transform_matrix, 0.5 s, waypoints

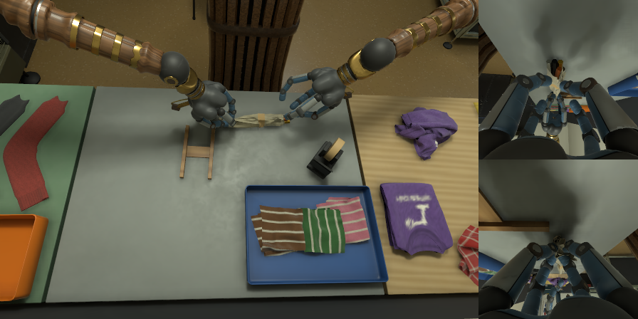R 370 -97 34, 1 51 -86, -70 61 36, 3, tips 0 -9 180, 13 4 180, -2 13 177, -15 2 179. L 347 122 82, 10 -60 -79, 61 67 -43, 47, tips 0 17 179, 31 0 182, 0 -50 179, -49 0 179. Base. Camera 824 -112 800, -37 7 -93, 1 100 7
right matrix: -0.712 -0.702 0.005 0.370 -0.602 0.615 0.509 -0.097 -0.361 0.360 -0.861 0.034; gripper: 0.003; thumb: 0.000 -0.009 0.180; index: 0.013 0.004 0.180; middle: -0.002 0.013 0.177; ring: -0.015 0.002 0.179
left matrix: -0.785 0.611 0.104 0.347 0.438 0.665 -0.605 0.122 -0.438 -0.429 -0.790 0.082; gripper: 0.047; thumb: 0.000 0.017 0.179; index: 0.031 0.000 0.182; middle: 0.000 -0.050 0.179; ring: -0.049 0.000 0.179
base: 0.000 0.000 0.000

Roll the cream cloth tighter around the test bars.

right matrix: -0.712 -0.702 0.005 0.370 -0.602 0.615 0.509 -0.097 -0.361 0.359 -0.861 0.034; gripper: 0.000; thumb: 0.000 0.016 0.162; index: -0.024 0.000 0.153; middle: 0.000 -0.016 0.156; ring: 0.021 0.000 0.153
left matrix: -0.779 0.619 0.101 0.345 0.427 0.641 -0.637 0.134 -0.460 -0.453 -0.764 0.076; gripper: 0.048; thumb: 0.000 0.017 0.178; index: 0.017 0.000 0.179; ring: -0.050 0.000 0.178
